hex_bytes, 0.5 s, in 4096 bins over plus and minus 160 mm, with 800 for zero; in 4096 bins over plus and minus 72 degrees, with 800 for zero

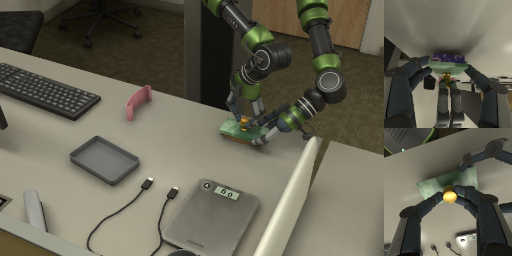R 143 841 1091, 3 100 0, 81 -2 -59, 18, tips 0 -16 144, 12 19 146, -12 19 146. L 189 873 1068, -62 72 31, -44 0 -90, 61, tips 0 39 146, 12 -40 147, -12 -38 147. Base. Camera 907, 0 62 78, 100 0 0

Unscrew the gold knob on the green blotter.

7F280C7F88098111ACFA08008008008008008008007EF7FC8057FF7FE800800800A44800800800800800800800810801800800800
